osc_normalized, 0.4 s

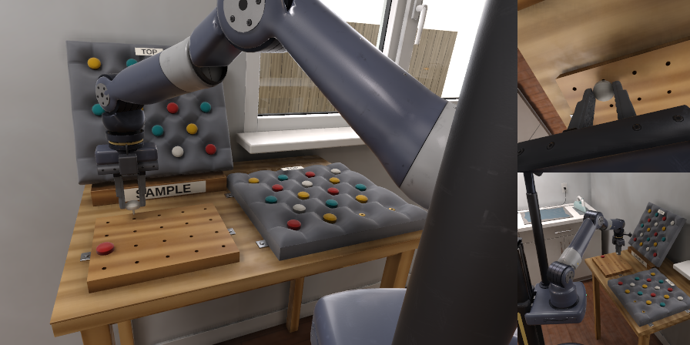R 405 521 44, 0 1 -100, 37 -93 -1, 28. Base. Camera -195 273 359, 93 -2 -37, -1 -100 5

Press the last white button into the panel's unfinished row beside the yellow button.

[0.033, -0.349, 0.172, 0.000, 0.000, 0.000, 0.63, 0.000, 0.000, 0.000]
